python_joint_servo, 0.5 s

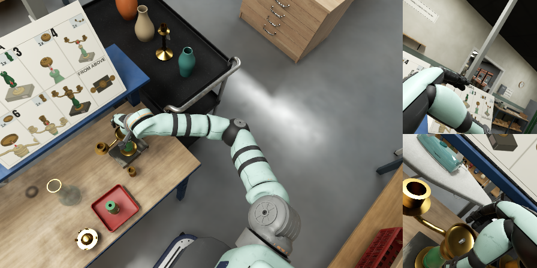R joints 50 50 -39 95 68 -89 83, 576 -236 1050, 2 12 -99, 98 -19 0, 64, tips 13 0 105, 21 77 106, 5 76 106. L joints 34 68 9 111 132 -48 65, 432 229 1434, -3 -100 -6, -96 4 -27, 81, tips 13 10 103, 18 -89 104, 3 -89 105. Torso joints 355. Base. Camera 188 -22 1952, 17 -39 -91, -80 -59 11
right.servo_j([0.877, 0.879, -0.687, 1.652, 1.194, -1.550, 1.455])
right.gripper.move(0.064)
right.move_thumb(0.013, 0.000, 0.105)
right.move_index(0.021, 0.077, 0.106)
right.move_middle(0.005, 0.076, 0.106)
left.servo_j([0.602, 1.188, 0.149, 1.943, 2.298, -0.833, 1.136])
left.gripper.move(0.081)
left.move_thumb(0.013, 0.010, 0.103)
left.move_index(0.018, -0.089, 0.104)
left.move_middle(0.003, -0.089, 0.105)
torso.move(0.355)
base.move(0.000, 0.000, 0.000)

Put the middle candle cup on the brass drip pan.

right.servo_j([0.898, 0.905, -0.676, 1.690, 1.257, -1.586, 1.436])
right.gripper.move(0.067)
right.move_thumb(0.013, -0.001, 0.105)
right.move_index(0.020, 0.079, 0.106)
right.move_middle(0.005, 0.079, 0.105)
left.servo_j([0.601, 1.188, 0.150, 1.944, 2.298, -0.833, 1.136])
